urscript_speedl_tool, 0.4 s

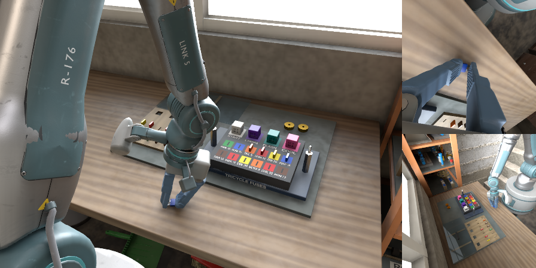R -93 544 480, -27 96 1, -96 -27 3, 15. Base. Camera 559, -2 60 80, 100 4 0

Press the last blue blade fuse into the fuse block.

speedl(in_tool([-0.001, 0.006, -0.021, 0.00, 0.00, 0.00]), a=5)
rq_move(213)
set_base([0.000, 0.000, 0.000])
